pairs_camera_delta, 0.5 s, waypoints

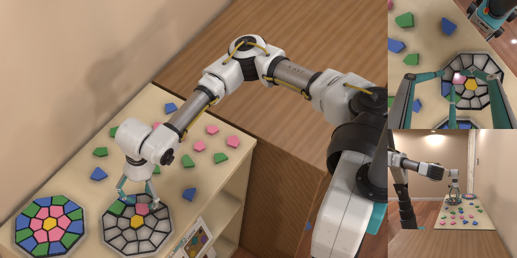R -142 196 1602, 0 61 79, -32 75 -58, 44, tips 0 -28 200, 25 15 200, -24 14 200. Base. Camera 1418, 1 -62 -78

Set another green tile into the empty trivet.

position x=+21 y=-87 z=+80 rotation rx=-1.0 ry=+10.2 rz=+14.6 thumb thumb_x=+0 thumb_y=+0 thumb_z=-1 index index_x=+0 index_y=+0 index_z=+0 middle middle_x=+0 middle_y=+0 middle_z=+0 | base forward=+0 left=+0 turn_left=+0.0
